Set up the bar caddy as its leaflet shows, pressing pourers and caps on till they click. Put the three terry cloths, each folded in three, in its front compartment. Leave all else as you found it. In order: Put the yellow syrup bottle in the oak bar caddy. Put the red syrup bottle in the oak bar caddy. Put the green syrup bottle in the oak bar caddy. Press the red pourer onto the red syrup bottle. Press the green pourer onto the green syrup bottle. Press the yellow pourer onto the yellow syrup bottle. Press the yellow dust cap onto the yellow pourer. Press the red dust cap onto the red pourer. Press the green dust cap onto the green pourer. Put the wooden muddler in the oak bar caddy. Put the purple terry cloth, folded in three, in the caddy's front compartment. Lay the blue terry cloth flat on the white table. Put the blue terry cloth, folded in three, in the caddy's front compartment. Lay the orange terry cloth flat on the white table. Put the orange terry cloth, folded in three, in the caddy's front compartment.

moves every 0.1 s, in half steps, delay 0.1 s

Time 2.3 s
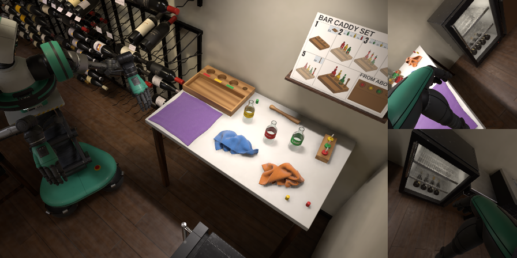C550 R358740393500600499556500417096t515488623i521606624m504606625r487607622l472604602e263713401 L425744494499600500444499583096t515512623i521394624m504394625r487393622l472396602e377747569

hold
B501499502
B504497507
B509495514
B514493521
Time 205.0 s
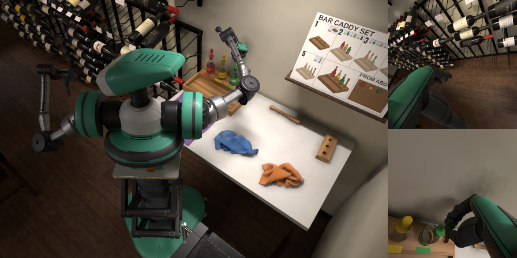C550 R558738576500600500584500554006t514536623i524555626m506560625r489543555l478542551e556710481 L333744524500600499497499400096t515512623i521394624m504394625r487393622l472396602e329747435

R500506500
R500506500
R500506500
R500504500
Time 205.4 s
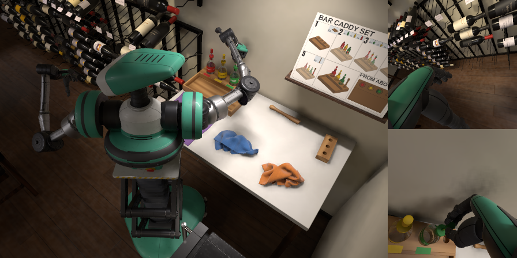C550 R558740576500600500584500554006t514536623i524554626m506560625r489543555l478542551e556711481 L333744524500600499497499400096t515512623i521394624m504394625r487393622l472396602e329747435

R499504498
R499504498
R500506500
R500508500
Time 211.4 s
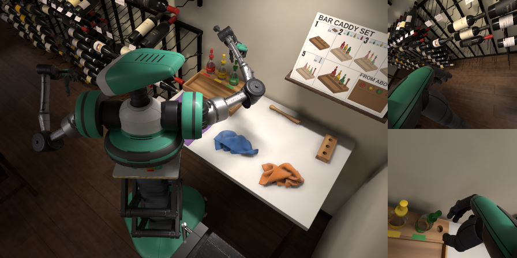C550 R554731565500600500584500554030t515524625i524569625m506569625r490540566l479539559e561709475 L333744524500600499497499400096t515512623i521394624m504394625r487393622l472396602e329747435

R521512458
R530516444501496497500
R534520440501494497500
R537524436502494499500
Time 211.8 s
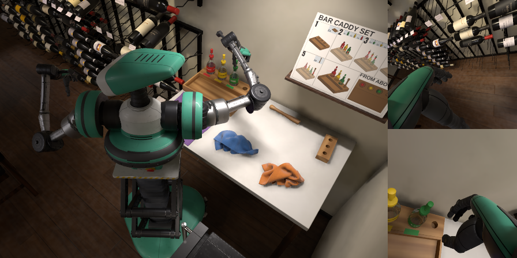C550 R559734556501600501583498556036t515521625i524572625m506572625r490540566l479539560e565710467 L333744524500600499497499400096t515512623i521394624m504394625r487393622l472396602e329747435

R539528432502494499500
R542532429501494497500
R544536428501494497500
R545540430501494497500
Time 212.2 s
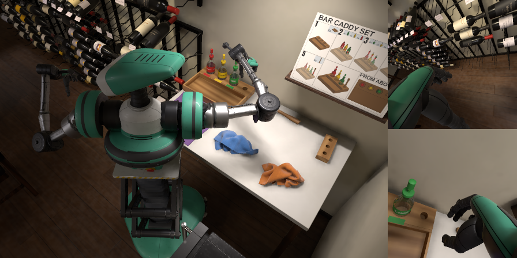C550 R568740542503600502580496560036t515521625i524572625m506572625r490540566l479539560e571707448 L333744524501600499497499400096t515512623i521394624m504394625r487393622l472396602e329747435

R545544430501492497500
R544546432502492499500e493466409
R545548434504492498500e487472419
R550554440504494498500
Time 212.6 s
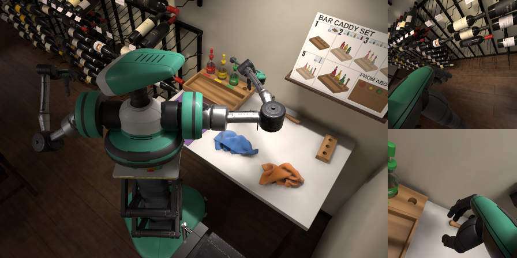C550 R577750527505600503577494564036t515521625i524572625m506572625r490540566l479539560e572699427 L333744524501600499497499400096t515512623i521394624m504394625r487393622l472396602e329747435

R557562445501492497500
R564568453501492497500
R570570461502492499500
R573568471502494499500
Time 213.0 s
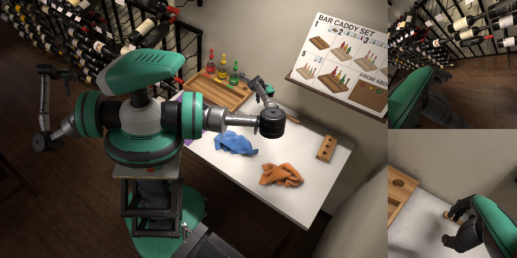C550 R589763516506600505572492568036t515521625i524572625m506572625r490540566l479539560e569694415 L333744524501600499497499400096t515512623i521394624m504394625r487393622l472396602e329747435

R573562480503494496500
R567554490503494496500
R563542499504494498500
R561532509502496499500
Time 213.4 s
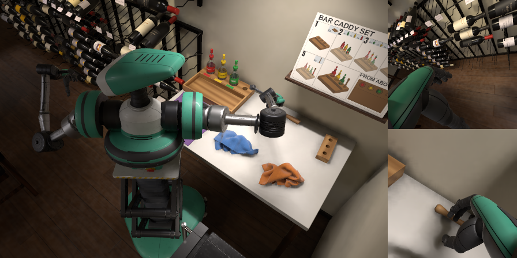C550 R604776513507600506569491572036t515521625i524572625m506572625r490540566l479539560e569694416 L333744524500600499497499400096t515512623i521394624m504394625r487393622l472396602e329747435

R558524517
R556518521
R550512522
R531506516
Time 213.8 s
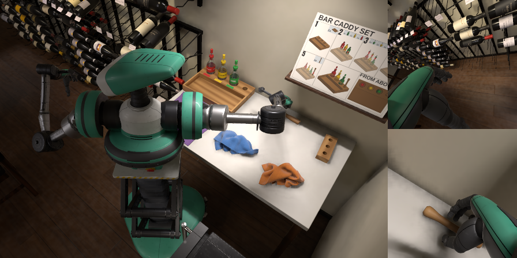C550 R616781516506600506568491573036t515521625i524572625m506572625r490540566l479539560e571697422 L333744524500600499497499400096t515512623i521394624m504394625r487393622l472396602e329747435

hold
hold
hold
hold
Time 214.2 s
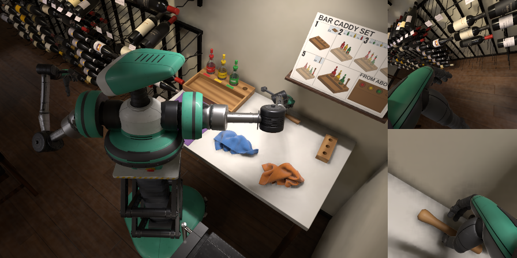C550 R619781517507600507568491573036t515521625i524572625m506572625r490540566l479539560e572699425 L333744524500600499497499400096t515512623i521394624m504394625r487393622l472396602e329747435

hold
R503506501
R504512503
R504516503
R501518502
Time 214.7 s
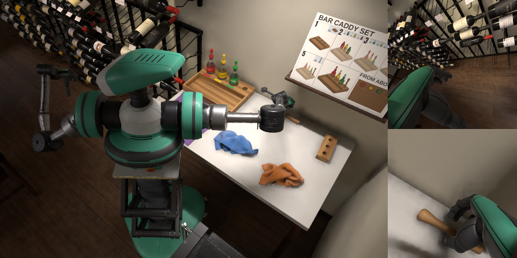C550 R619783518507600507568491573036t515521625i524572625m506572625r490540566l479539560e572699426 L333744524500600499497499400096t515512623i521394624m504394625r487393622l472396602e329747435

R503518501
R502518499
R500516500
R498514501
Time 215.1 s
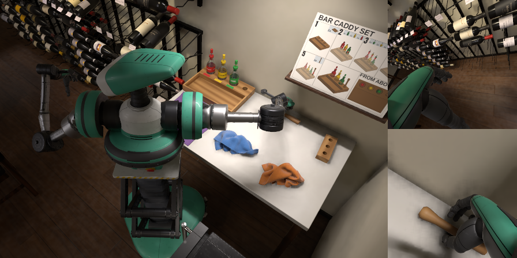C550 R620786518507600507568491573036t515521625i524572625m506572625r490540566l479539560e572701428 L333744524500600499497499400096t515512623i521394624m504394625r487393622l472396602e329747435

R500508500
hold
hold
hold
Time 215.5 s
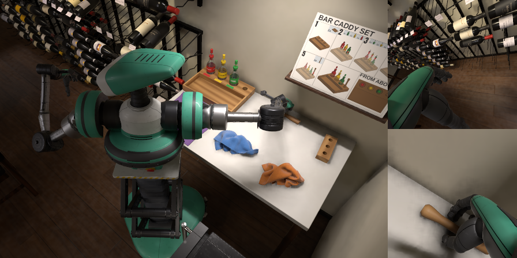C550 R620789518507600507568491573036t515521625i524572625m506572625r490540566l479539560e572701429 L333744524500600499497499400096t515512623i521394624m504394625r487393622l472396602e329747435

Rt500507500i500495500m500495500
hold
Rt500507500i500495500m500495500
Rt500506500i500495500m500495500
Rt500505500i500495500m500495500
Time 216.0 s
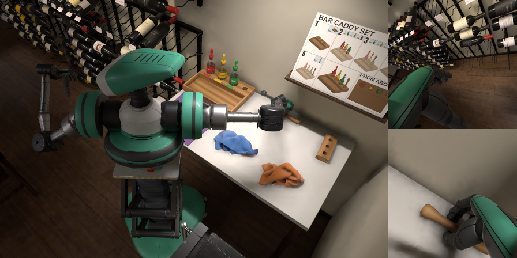C550 R620789518507600507568491573023t515529625i524567625m506567625r490540566l479539560e572701429 L333744524500600499497499400096t515512623i521394624m504394625r487393622l472396602e329747435

Rt500505500i500495500m500495500
Rt500506500i500495500m500495500
Rt501507498i499497499m500498499
Rt502520492i498491497m500492496r500501498l500500498
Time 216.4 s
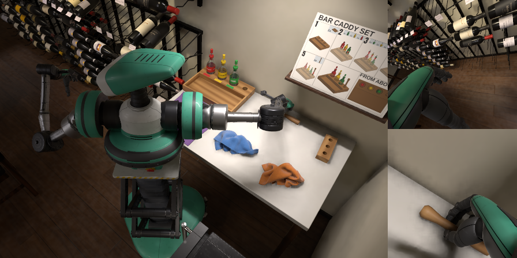C550 R620788518507600507568490573016t515532626i524563626m506563626r490540566l479539560e572701429 L333744524500600499497499400096t515512623i521394624m504394625r487393622l472396602e329747435

Rt504532485i498485494m499486493r500500497
Rt504534484i498483493m499484492l501500497
Ri497482493m499483492r500500497
Rr500500497l501501498
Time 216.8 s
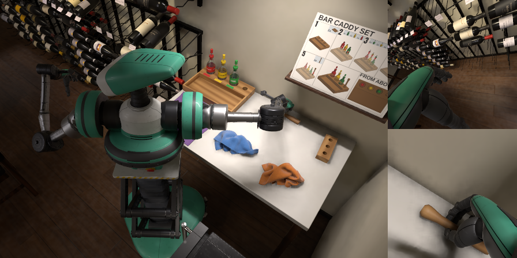C550 R620789518507600507568491573013t515535624i524562625m506563625r490540563l479539557e572701429 L333744524500600499497499400096t515512623i521394624m504394625r487393622l472396602e329747435

Rl501501498
Rr500500497l500500498
R497490499l500500498
R494472497
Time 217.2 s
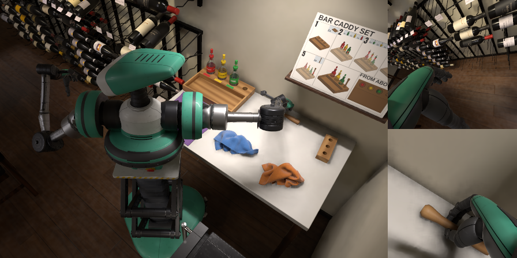C550 R620788518507600507568491573013t515535624i523562625m506562625r490540560l479540554e572701429 L333744524500600499497499400096t515512623i521394624m504394625r487393622l472396602e329747435

R485460492r500501498l500501498
R471458488e494484467
R458460484e491486457
R446464478r500501499l500501499e490480458
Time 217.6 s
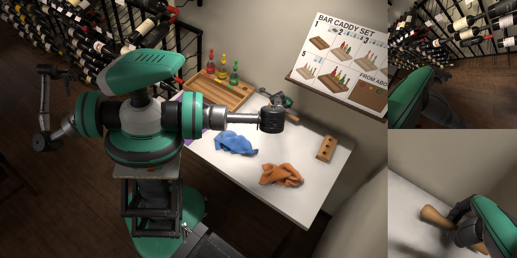C550 R615781516507600507568490573013t515535624i523562625m506562625r490541558l478541552e571698424 L333744524500600499497499400096t515512623i521394624m504394625r487393622l472396602e329747435

R438464480
R435462484
R438456489r500501499l500500499
R444450491
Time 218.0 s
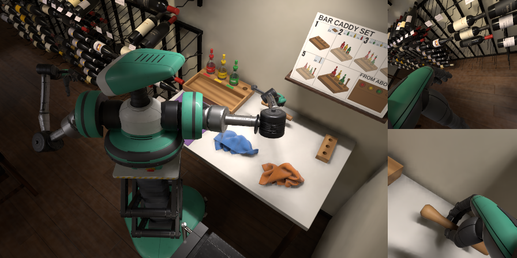C550 R601771512507599507568490572013t515535624i523562625m506562625r490542557l478542551e568693413 L333744524500600499497499400096t515512623i521394624m504394625r487393622l472396602e329747435

R451446496
R453444500
R456444502
R462446504
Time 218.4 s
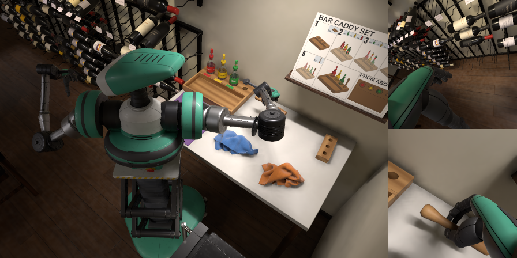C550 R592761511507599507568490572013t515535624i523562625m506562625r490542556l478542551e566690409 L333744524500600499497499400096t515512623i521394624m504394625r487393622l472396602e329747435

R467450506
R471454509
R481466507
R493484504
